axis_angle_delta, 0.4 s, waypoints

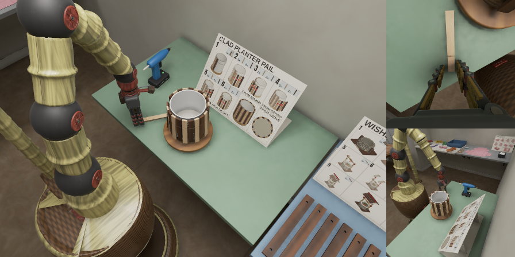R 363 186 27, 0 -1 -100, -52 -85 1, 33. Base. Camera 23 -472 1001, 40 38 -83, 69 -72 0

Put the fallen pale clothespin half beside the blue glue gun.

position: 0.0 0.0 -0.6; rotation: 0.45 -0.82 -0.34 0.1
base: 0.0 0.0 0.0
